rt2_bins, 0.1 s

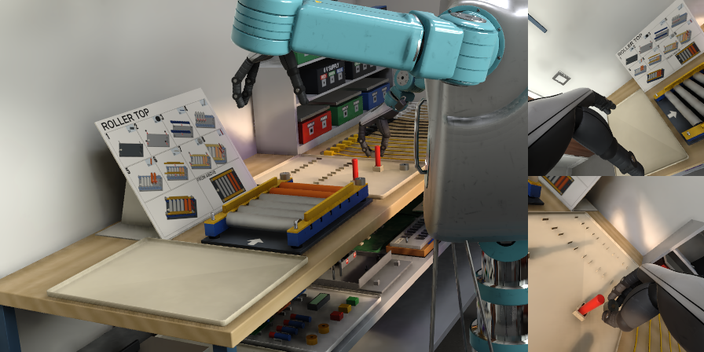R 398 -660 48, 0 0 -100, 98 -17 0, 18, tips 16 29 124, 22 62 125, 4 62 125. L 412 89 336, 0 0 -100, -100 0 0, 96, tips 15 12 123, 21 -106 124, 4 -106 125. Base. Camera -121 1599 623, 34 -90 -26, -94 -33 -8

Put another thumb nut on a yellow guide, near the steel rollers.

0 122 128 145 128 128 128 246 128 128 128 128 128 128 128 128 128 128 128 128 128 128 128 0 128 128 128 128 128 128 128 128 128 128 128 128
